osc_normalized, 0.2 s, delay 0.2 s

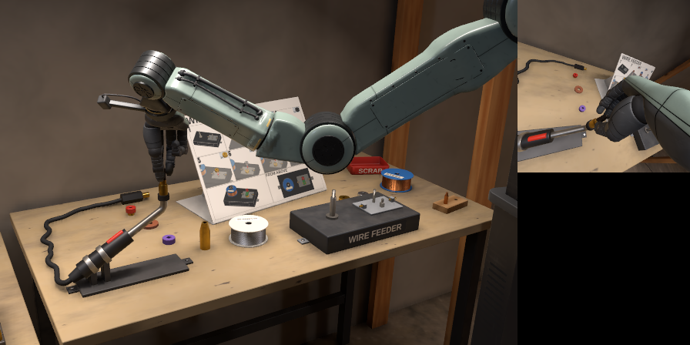R 395 594 238, 1 0 -100, 94 -33 0, 17, tips 20 38 148, 31 74 150, 8 74 150, -13 48 79. Base. Camera -801 703 675, 91 -24 -35, -25 -97 2

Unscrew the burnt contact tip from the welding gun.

[-0.001, 0.000, -0.004, 0.000, 0.000, 0.000, 0.85, 0.000, 0.015, 0.000, 0.000, -0.013, 0.000, 0.000, -0.026, 0.000, 0.000, 0.000, 0.000, 0.000, 0.000, 0.000]
